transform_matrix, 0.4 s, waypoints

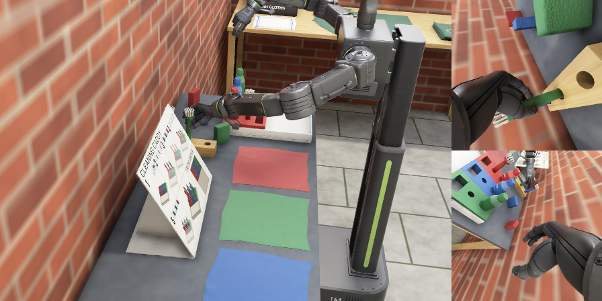R 545 -364 272, 40 -13 -91, 32 95 0, 50, tips 12 8 104, 20 71 106, 6 71 105, -8 34 55, -18 32 50. L 634 241 108, 73 35 -59, -44 90 0, 15, tips 15 -25 106, 19 -53 106, 3 -52 105, -10 -72 102, -23 -74 91. Base. Camera 292 1920 996, 11 -86 -50, -99 -15 4
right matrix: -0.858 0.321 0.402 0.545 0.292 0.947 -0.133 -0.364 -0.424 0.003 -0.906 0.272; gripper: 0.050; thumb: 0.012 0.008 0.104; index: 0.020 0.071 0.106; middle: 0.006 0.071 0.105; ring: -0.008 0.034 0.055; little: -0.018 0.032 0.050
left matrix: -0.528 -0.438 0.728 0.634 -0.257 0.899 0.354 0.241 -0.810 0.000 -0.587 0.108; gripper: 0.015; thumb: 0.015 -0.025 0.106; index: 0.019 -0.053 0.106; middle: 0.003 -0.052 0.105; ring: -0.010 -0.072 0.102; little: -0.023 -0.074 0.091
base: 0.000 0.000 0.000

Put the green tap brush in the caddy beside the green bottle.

right matrix: -0.857 0.321 0.402 0.545 0.292 0.947 -0.133 -0.364 -0.424 0.003 -0.906 0.272; thumb: 0.012 0.007 0.104; middle: 0.006 0.071 0.106; little: -0.017 0.032 0.050
left matrix: -0.527 -0.438 0.728 0.629 -0.257 0.899 0.354 0.231 -0.810 -0.001 -0.587 0.219; gripper: 0.000; thumb: 0.015 -0.036 0.103; index: 0.018 -0.047 0.104; middle: 0.004 -0.047 0.104; little: -0.023 -0.074 0.092
